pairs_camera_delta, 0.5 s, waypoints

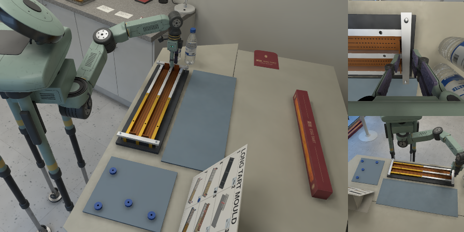R -7 -301 1556, -5 72 70, 24 -67 71, 30. Base. Camera 933, 5 -72 -69

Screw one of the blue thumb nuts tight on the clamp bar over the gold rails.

position x=-6 y=+39 z=-79 rotation rx=-0.6 ry=+9.0 rz=+8.5 grip=+8 | base forward=+0 left=+0 turn_left=+0.0
